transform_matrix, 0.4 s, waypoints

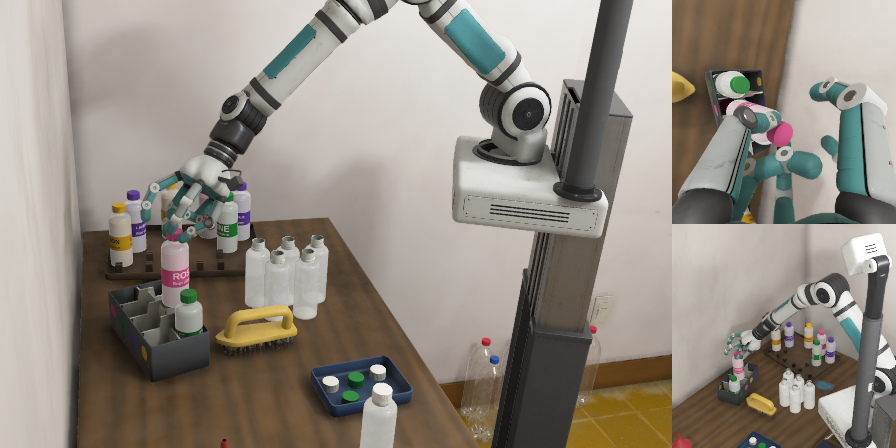R 664 361 254, 34 58 -74, 94 -26 23, 50, tips 0 -19 147, 55 -17 147, 34 46 146, -13 18 148, 20 7 93. Base. Camera 226 1565 854, 11 -90 -41, -99 -15 6
matrix: 0.062 0.937 0.345 0.664 0.768 -0.265 0.582 0.361 0.637 0.229 -0.736 0.254; gripper: 0.050; thumb: 0.000 -0.019 0.147; index: 0.055 -0.017 0.147; middle: 0.034 0.046 0.146; ring: -0.013 0.018 0.148; little: 0.020 0.007 0.093
base: 0.000 0.000 0.000

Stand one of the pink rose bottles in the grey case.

matrix: 0.061 0.936 0.346 0.664 0.768 -0.266 0.583 0.361 0.638 0.230 -0.735 0.212; gripper: 0.035; thumb: 0.000 -0.010 0.143; index: 0.055 -0.018 0.147; middle: 0.033 0.046 0.146; ring: -0.006 0.005 0.141
